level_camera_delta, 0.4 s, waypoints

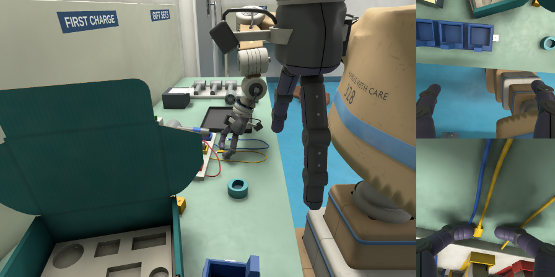R 26 418 682, -41 91 -6, 16 1 -99, 25, tips 0 -23 130, 0 19 131. L 88 146 240, 0 100 0, 4 0 100, 126, tips 0 75 146, 0 -74 147. Base. Camera 419, -2 47 88, 100 5 0

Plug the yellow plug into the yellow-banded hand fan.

R503501496498500499487t500513497i500500500 L500500500500500500500 B500500500
